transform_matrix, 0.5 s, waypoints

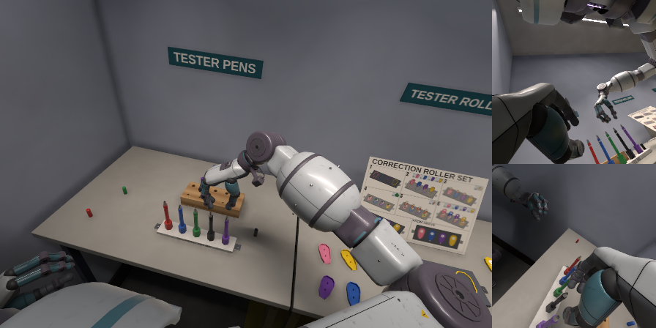R 575 -148 1046, -1 0 -100, -2 100 0, 36, tips 21 29 153, 34 84 155, 9 87 155. L 293 177 966, 78 -57 -26, -21 15 -96, 30, tips 22 -33 154, 30 -83 155, 6 -84 154. Base. Camera 74 -304 1598, 79 13 -60, 23 -97 8
right matrix: -1.000 -0.021 -0.006 0.575 -0.021 1.000 0.002 -0.148 0.006 0.002 -1.000 1.046; gripper: 0.036; thumb: 0.021 0.029 0.153; index: 0.034 0.084 0.155; middle: 0.009 0.087 0.155
left matrix: -0.591 -0.215 0.778 0.293 -0.807 0.152 -0.571 0.177 0.004 -0.965 -0.263 0.966; gripper: 0.030; thumb: 0.022 -0.033 0.154; index: 0.030 -0.083 0.155; middle: 0.006 -0.084 0.154
base: 0.000 0.000 0.000

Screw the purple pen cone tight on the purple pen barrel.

right matrix: -0.568 -0.823 0.029 0.574 -0.823 0.567 -0.034 -0.156 0.012 -0.043 -0.999 1.041; gripper: 0.022; thumb: 0.021 0.036 0.153; index: 0.034 0.079 0.154; middle: 0.009 0.080 0.154
left matrix: -0.591 -0.214 0.778 0.293 -0.807 0.151 -0.571 0.177 0.005 -0.965 -0.262 0.966; index: 0.030 -0.083 0.154; middle: 0.006 -0.083 0.154
